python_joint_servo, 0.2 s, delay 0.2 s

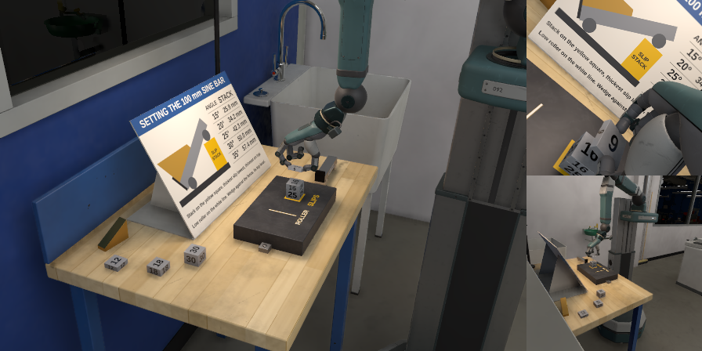R joints 81 62 120 -39 5, 154 -451 975, 5 0 -100, 9 -100 0, 19, tips 17 23 107, 17 69 108, 6 44 63. Torso joints 927. Base. Camera 1271 42 1596, -78 -41 -46, -47 88 2
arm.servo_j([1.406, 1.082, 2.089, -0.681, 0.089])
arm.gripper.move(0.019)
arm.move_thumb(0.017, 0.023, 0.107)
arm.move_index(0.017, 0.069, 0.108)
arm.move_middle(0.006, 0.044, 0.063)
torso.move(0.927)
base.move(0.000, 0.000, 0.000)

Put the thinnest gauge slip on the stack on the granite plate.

arm.servo_j([1.403, 1.112, 2.055, -0.664, 0.089])
arm.gripper.move(0.004)
arm.move_thumb(0.017, 0.033, 0.103)
arm.move_index(0.018, 0.060, 0.105)
base.move(0.000, 0.000, 0.001)
